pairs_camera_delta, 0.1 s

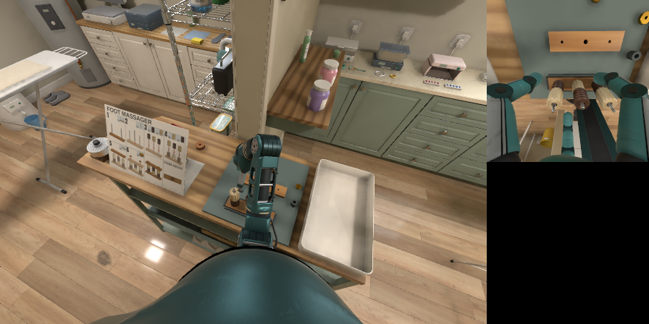R 17 57 737, 0 61 79, 60 63 -49, 93, tips 0 -54 153, 47 27 152, -47 27 152. Base. Camera 787, 0 -61 -79

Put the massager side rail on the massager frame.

position x=+39 y=-12 z=+29 rotation rx=+0.1 ry=+0.1 rz=-0.1 grip=+2 thumb thumb_x=+0 thumb_y=-1 thumb_z=+0 index index_x=+0 index_y=+0 index_z=+0 middle middle_x=-1 middle_y=+1 middle_z=+0
